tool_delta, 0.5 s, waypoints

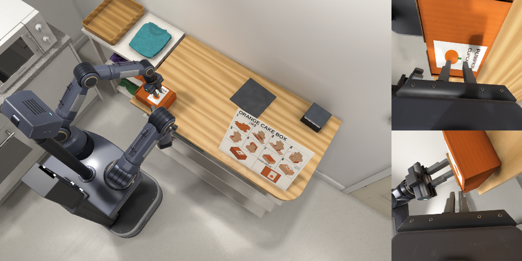R -243 1571 775, -34 15 93, -20 96 -22, 8. L -217 1575 874, 18 98 -12, 57 0 82, 28. Base. Camera 1671, 0 93 38, 100 0 0

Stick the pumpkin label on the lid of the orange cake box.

R499500500500500500501 L503483513500500500500 B500500500
